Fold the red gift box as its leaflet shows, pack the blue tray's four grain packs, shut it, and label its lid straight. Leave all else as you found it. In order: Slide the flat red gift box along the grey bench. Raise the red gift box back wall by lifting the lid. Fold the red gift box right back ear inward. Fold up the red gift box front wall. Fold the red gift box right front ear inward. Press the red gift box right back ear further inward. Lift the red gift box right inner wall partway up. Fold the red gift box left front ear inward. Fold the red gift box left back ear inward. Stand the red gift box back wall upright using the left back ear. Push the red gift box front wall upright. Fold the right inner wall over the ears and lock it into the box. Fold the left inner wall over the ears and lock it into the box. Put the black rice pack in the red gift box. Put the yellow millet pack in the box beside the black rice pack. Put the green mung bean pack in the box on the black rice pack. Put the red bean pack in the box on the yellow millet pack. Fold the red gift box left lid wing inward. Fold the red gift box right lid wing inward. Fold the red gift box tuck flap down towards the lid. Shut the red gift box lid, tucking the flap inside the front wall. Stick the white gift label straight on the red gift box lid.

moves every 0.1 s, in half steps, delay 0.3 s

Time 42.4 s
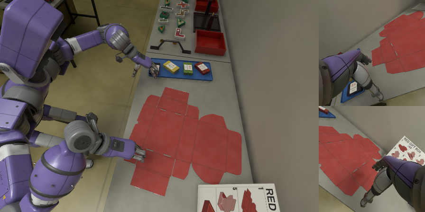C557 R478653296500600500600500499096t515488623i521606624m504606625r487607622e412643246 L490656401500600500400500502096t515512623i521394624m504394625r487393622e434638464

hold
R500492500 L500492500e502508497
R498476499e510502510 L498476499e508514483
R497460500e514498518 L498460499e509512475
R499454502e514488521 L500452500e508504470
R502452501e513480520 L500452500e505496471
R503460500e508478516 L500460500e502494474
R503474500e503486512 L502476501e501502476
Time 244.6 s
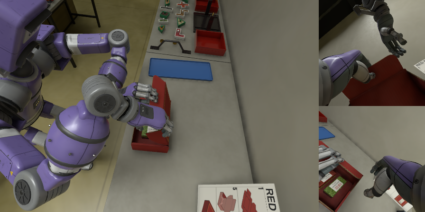C557 R501616306503600500600497505057t515511624i521583625m504583625r488583621e433616265 L501623336597521485479598503000t515455622i519443624m504443624r488443622e460620418

L500530503t500502501i500501500m500501500r501501500e496538502
L503526502t500503500i500500499m500500499r501500500e496532505
R503502500 L503528502t500501500i500502499m500502499r501502500e495532506
L504522501502500504500t500501500i500501499m500501499r500501499e495528504
L503520500t500504500i500498500m500497499r500497499e495524504
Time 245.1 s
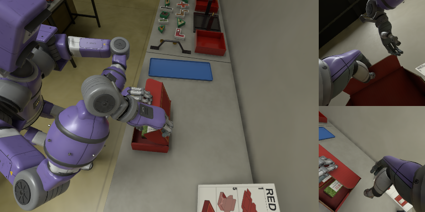C557 R501616306504600500600496505057t515511624i521583625m504583625r488583621e433616265 L497629337598513484487599502000t515455622i519440625m504441625r488440623e459629417

L503520500501500506500t500516501i501490500m500490499r500492499e495524504
L504520501501498506500t500519502i502485500m500488500r500485499e495524504
L504520501502498507500i502486500m500489501
L504520501502500507500i502491500m500496501
L504520498r500501500
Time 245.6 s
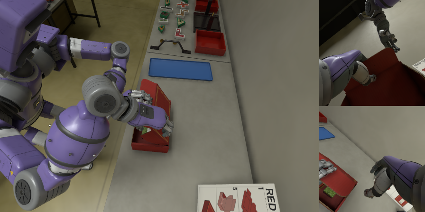C557 R501616306504600500600496505057t515511624i521583625m504583625r488583621e433616265 L497634337597516484484599502018t515466623i520433625m504434624r488434622e458636418

L506520499502500504500i501501500
L506516499502498504500t500501501i500503501m501503500r500504500
L506510499502498504500i500504501r500504500
L506508499i499505500
Li499505500m500503500r500503500
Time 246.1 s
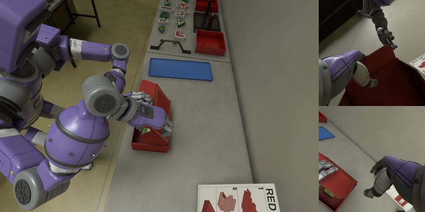C557 R501616306504600500600496505057t515511624i521583625m504583625r488583621e433616265 L496637337597519484481598502039t515477624i522420625m504426625r488426621e458639419

L504506501t500497500i499500500m500501500r500501500
L503500500t501491498i500503499m500503499r500502500
L500496500500498503500t502482495i500509498m500505498r500503499
L498492499500496503500t502475491i499514497m500508497r500504499
L497490500t502480492i499512498r500504499e500504497
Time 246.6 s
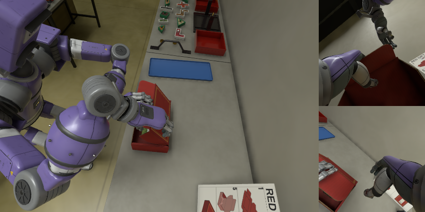C557 R501616306504600500600496505057t515511624i521583625m504583625r488583621e433616265 L496638337597520485480598503035t515476625i521424626m504428626r488428622e458640419

L497488500502498501500t501488495i500509498m500505499e498504499
L496490502502498501500t500498499i500504499m500501500r500502500
L494488501502496501500t501494497i500505498m500502499r500503500
L493488500e498508496
L493486500502498501500t501488495i500510498m500507499r500503500e497514498
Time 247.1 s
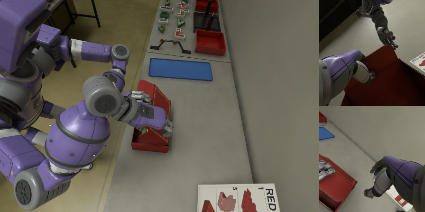C557 R501616306504600500600496505057t515511624i521583625m504583625r488583621e433616265 L496635337597522487478598503000t517451617i521438623m504436623r488433621e458640418

L494486501500498500500t501487495e497514498
L494486501500496500500t501486494r500502500e498512496
L494488501t501483492i499511497m500507499r500503500e496512495
L494488501500498500500i499511496m500507498e496512495
L494486501500498500500t502482491m500508498e496510495
